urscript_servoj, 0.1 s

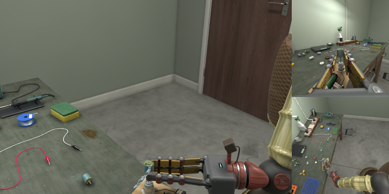R joints 44 54 74 20 -123 72 -26, 417 -680 853, -12 -99 0, -99 12 0, 22. Torso joints 299. Camera 959 -738 1306, -90 6 -43, 6 100 1
servoj([0.7683, 0.9441, 1.2975, 0.3563, -2.1444, 1.2527, -0.4492])
rq_move(212)
set_torso([0.299])

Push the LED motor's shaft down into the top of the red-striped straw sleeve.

servoj([0.7683, 0.9673, 1.2851, 0.3478, -2.1452, 1.2540, -0.4484])
rq_move(182)
